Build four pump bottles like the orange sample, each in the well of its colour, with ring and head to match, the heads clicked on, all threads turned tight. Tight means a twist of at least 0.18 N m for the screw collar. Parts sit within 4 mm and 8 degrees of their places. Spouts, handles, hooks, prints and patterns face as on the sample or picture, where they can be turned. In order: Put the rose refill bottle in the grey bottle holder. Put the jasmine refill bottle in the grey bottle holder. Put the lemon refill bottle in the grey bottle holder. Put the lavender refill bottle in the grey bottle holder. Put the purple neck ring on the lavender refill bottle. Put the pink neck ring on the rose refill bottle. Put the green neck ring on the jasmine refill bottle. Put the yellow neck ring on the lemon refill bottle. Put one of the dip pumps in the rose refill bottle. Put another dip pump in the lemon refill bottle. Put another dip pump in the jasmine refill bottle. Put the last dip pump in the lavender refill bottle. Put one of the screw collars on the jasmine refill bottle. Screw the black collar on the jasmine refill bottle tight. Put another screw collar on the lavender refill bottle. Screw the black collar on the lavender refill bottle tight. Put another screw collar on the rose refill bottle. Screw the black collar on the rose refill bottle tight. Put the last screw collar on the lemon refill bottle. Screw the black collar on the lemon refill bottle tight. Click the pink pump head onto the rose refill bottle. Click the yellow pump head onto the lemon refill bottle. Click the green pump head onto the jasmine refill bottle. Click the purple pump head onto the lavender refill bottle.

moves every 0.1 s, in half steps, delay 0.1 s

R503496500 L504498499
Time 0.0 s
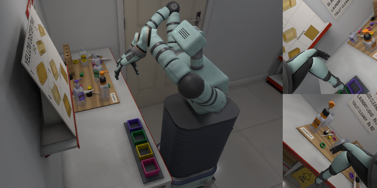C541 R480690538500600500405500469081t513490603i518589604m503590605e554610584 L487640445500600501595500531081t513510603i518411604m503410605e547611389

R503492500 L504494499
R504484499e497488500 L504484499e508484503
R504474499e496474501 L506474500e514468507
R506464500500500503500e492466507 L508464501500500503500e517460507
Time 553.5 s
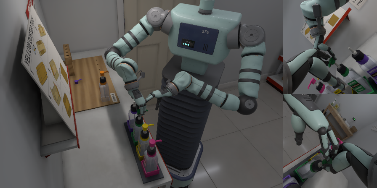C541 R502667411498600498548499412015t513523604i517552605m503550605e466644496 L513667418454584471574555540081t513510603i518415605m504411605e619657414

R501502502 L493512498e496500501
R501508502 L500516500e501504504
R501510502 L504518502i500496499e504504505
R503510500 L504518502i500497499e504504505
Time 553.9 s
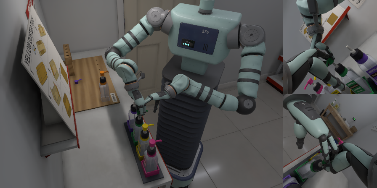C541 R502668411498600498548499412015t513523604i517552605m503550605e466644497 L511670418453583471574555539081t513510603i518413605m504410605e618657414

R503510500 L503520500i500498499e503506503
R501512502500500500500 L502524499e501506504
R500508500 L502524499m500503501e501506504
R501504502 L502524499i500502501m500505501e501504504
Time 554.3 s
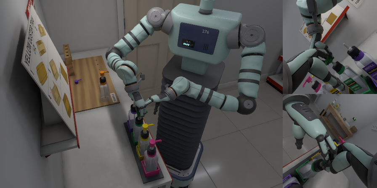C541 R502670411498600498548499412015t513523604i517551605m503550605e467645497 L512674418452583470573556539081t513511603i518408603m504406604e619658415

L502520499i500504502m500507502e500502503
L502516499m500509502e498500501
Li500508503m500511503e497500500
L500512497i500509503m500513503
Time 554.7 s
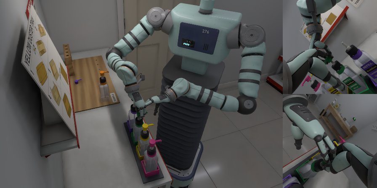C541 R502671411498600498548499412015t512523604i517551605m503550605e467646497 L512675418451582470572557538081t513511603i518405602m503403603e620659416

Rt502508498i500495499m500497499 L500510497i500511504m500514503
R503494500t501503500i500498500m500499500 L497496497i500512504m500515503
R502490499t500499500i500501500m500501500 L496482495i500512504m500516503
R500488500t500499500m500501500 L499472498i500511504m500514503
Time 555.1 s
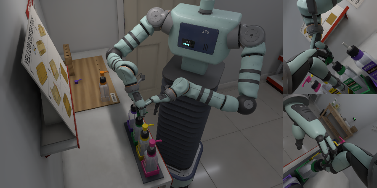C541 R502670411498600498548499412016t513522605i518552605m503550606e467646497 L511674418452582470573557539081t513511603i518410604m503409605e620658415

R501488502t499498500i500502500m500502500 L505468503
Rt499498500i500502500m500503500 L521470511i500501500e506494495
Rt499494500i500507500m500507500e504504499 L537476521i500495498m500495499e520500499
Rt500496500m500509500 L555482529i500493498m500491499e535510507
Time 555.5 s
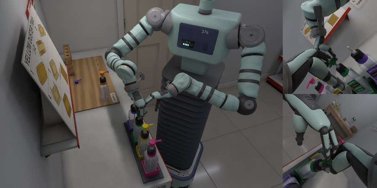C541 R502669410498600498548499412021t512520605i518554605m503553606e466645497 L514668419453584471574555539078t513510603i518418606m503421607e619657414

R503496503t500498500 L567484534m500490498e546514510
Rt501501500 L571486536i500497499m500494499e550514515
Ri500501500 L570490534e551514516
R498498501t500501500 L559492528e543510513
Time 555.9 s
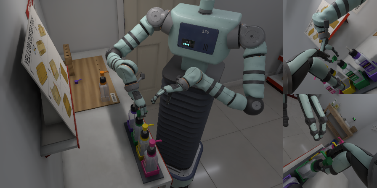C541 R502669411498600498548499412031t513517605i518560605m503561606e467645497 L528665426453584471574555539081t513510603i518412605m503411605e629660416

L543494521e530508511
L525494513e517504507
Le504500502
hold
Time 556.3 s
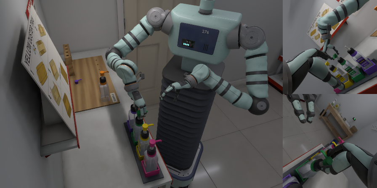C541 R502669411498600498548499412030t513518605i518560605m503561606e466645497 L536664430453584471574555539081t513510603i518414605m503411605e637662418

hold
R501476504498500501500
R498456510498502504500 L501498502
R486452520498502507500
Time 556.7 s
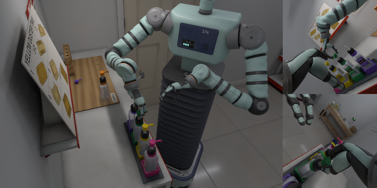C541 R501666411497600497548499412030t513518605i518560605m503561606e466644497 L536664430454584471574555539081t513510603i518414605m503411605e637662418

R471458536497504508500
R452468558495504510500
R440480574495504510500e470488584
R432490580495504510500e476490598
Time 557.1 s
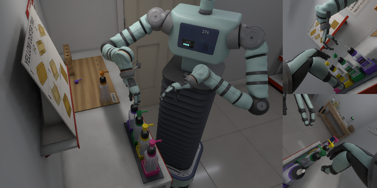C541 R493658421491599494545499411030t513518605i518560605m503561606e460638504 L536664430454584471574555539081t513510603i518414605m503411605e637662418

R429500583497504508500e482486604
R431506582497502508500e490486607
R429510580498502507500e497484606
R429514580498504507500e507484605
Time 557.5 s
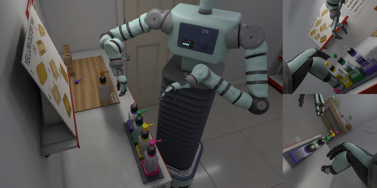C541 R477658439484598491543498410030t513518605i518560605m503561606e456636527 L536664430454584471574555539081t513510603i518414605m503411605e637661418

R432516580498504507500e516486600
R432518580498502507500e523486597
R431520579498502507500e530492586
R429522580499504508500e534500579
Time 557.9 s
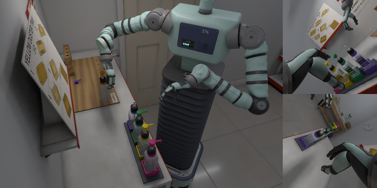C541 R461662456480597489541498409030t513518605i518560605m503561606e459633550 L536664430454584471574555539081t513510603i518414605m503411605e637661418

R431524582499504508500e539506569
R432524580498502507500e540510558
R431524579498504507500e539512548
R431528579498504507500e538516541
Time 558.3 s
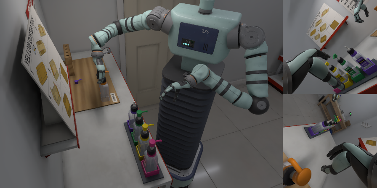C541 R445668474475596487540498408030t513518605i518560605m503561606e468634566 L535664430454584471574555539081t513510603i518414605m503411605e637661418

R431528579498504507500e536516532
R431530579500504506500e532518525
R434532579501504507500
R434534579499504508500
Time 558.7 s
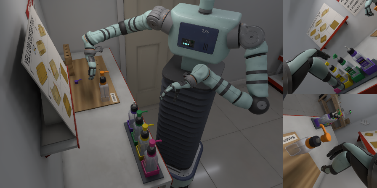C541 R430675491471595487538499407030t512518605i518560605m503561606e476637573 L536664430454584471574555539081t513510603i518414605m503411605e637661418

R432534578498504507500
R432536578498504507500
R434538576498504510500
R435542578498504510500
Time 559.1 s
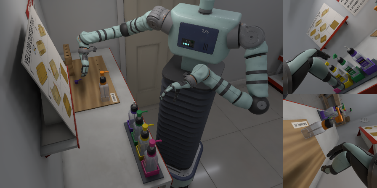C541 R415682508465593485536499407030t512518605i518560605m503561606e480641575 L536664430454584471574555539081t513510603i518414605m503411605e637661418

R437544577498504510500
R438548572499506511500
R444550567499506511500
R463548549498506513500
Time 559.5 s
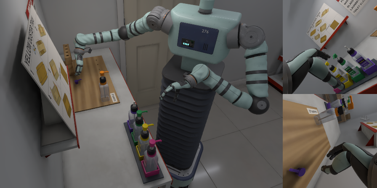C541 R400693525458589484533499406030t512518605i518560605m503561606e478645570 L536664430454584471574555539081t513510603i518414605m503411605e637661418

R480540528499506511500
R493524514500504506500
hold
hold
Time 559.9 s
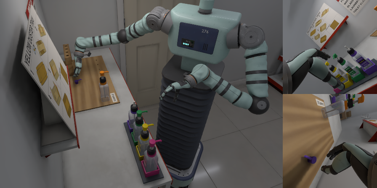C541 R395700530453587484531499405030t512518605i518560605m503561606e477648565 L536664430454584471574555539081t513510603i518414605m503411605e637661418

hold
hold
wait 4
R503518497
R502540496501500502500
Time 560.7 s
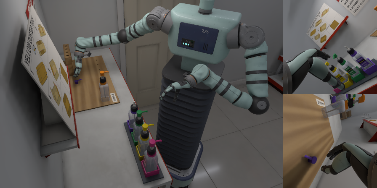C541 R396700530453587484531499405030t512518605i518560605m503561606e477648565 L536664430454584471574555539081t513510603i518414605m503411605e637661418

R500548497
R502550499
R503540500
R503526500
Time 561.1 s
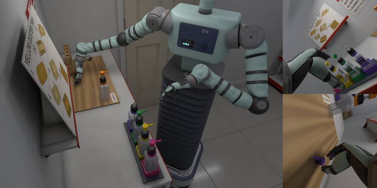C541 R395711530452586484531500405030t512518605i518560605m503561606e476652559 L536664430454584471574555539081t513510603i518414605m503411605e637661418

R503512500
hold
hold
hold
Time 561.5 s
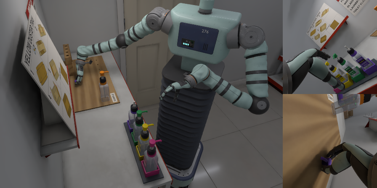C541 R395715530452586485531500405030t512518605i518560605m503561606e475652557 L536664430454584471574555539081t513510603i518414605m503411605e637661418

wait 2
Rt500506500i500495500m500494500
hold
Rt500506500i500495500m500494500
Rt500505500i500495500m500494499
Rt500500499i500495500m500494499
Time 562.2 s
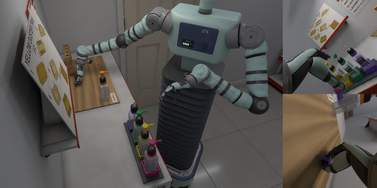C541 R395715530452586485531500405021t513523605i518556605m503556606e475652557 L536664430454584471574555539081t513510603i518414605m503411605e637661418

Rt500503499i500498499m500498499
Rt501508498i500497499m500498499
Rt501514497i500496498
Rm501497499
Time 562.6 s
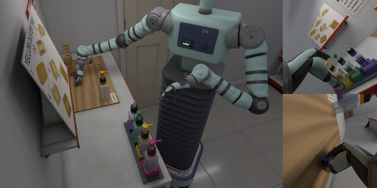C541 R395715530452586485531500405019t513522605i518554605m503554605e475652557 L536664430454584471574555539081t513510603i518414605m503411605e637661418

Ri499493498m501496498
Rt501510497m501495498
hold
hold
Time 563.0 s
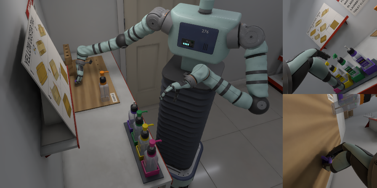C541 R395715530452586485531500405016t513525604i518554605m504554605e475652557 L536664430454584471574555539081t513510603i518414605m503411605e637661418

R513488491
R524482482500504500500
R527486479500516500500
R525494480500528500500
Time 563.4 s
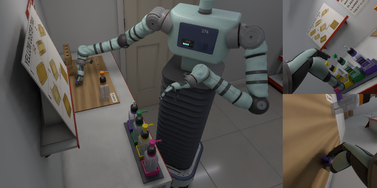C541 R398713528452587486529500404017t513525604i517554605m504554605e479654560 L535664430454584471574555539081t513510603i518414605m503411605e637661418

R520496483498532501500
R515496487498534501500
R512496489500536500500
R511498488500536500500
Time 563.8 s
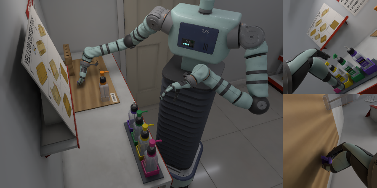C541 R402713524450586498506501400017t513525604i517554605m504554605e488657566 L536664430454584471574555539081t513510603i518414605m503411605e637661418

R511498488498534501500
R514496488498534501500
R514496488500534500500
R511496488500536500500
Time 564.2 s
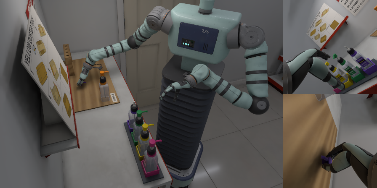C541 R404713522451586511478500402017t513525604i517554605m504554605e494660568 L536664430454584471574555539081t513510603i518414605m503411605e637661418

R511496488500536500500
R511496488500532500500
R509498492500524500500
R508498493501516502500
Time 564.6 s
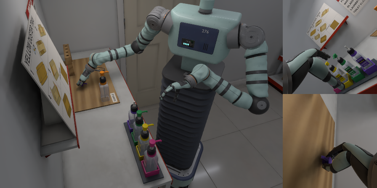C541 R406713520456587523454500411017t513525604i517554605m504554605e500667562 L536664430454584471574555539081t513510603i518414605m503411605e637661418

R508498493501512502500
R510500494500508500500
R512504492500506500500
R511506491
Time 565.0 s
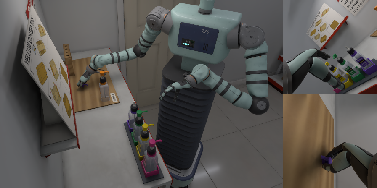C541 R408713519458586528445500416017t513525604i517554605m504554605e503670557 L536664430454584471574555539081t513510603i518414605m503411605e637661418

R506504495
hold
hold
hold
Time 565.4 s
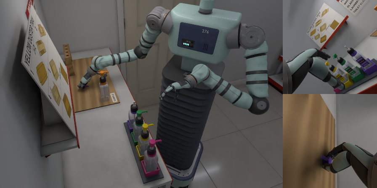C541 R409715517458586528444500417017t513525604i517554605m504554605e504671556 L536664430454584471574555539081t513510603i518414605m503411605e637661418

Rt500505499i500496499m500498499
Rt500501500i500499500m500499500
Rt500499500i500501500m500501500
Rt500499500i500502500m500502500
Rt500498500i500503500m500503500
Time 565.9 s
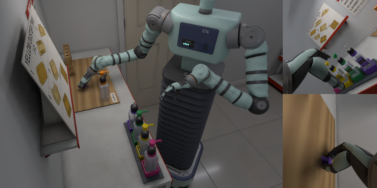C541 R409715517458586528444500417019t513523605i518555605m504555606e504671556 L536664430454584471574555539081t513510603i518414605m503411605e637661418

Rt500497500i500503500m500503500
Rt500493500i500507500m500507500
Rt500494500i500505500
Ri500504500
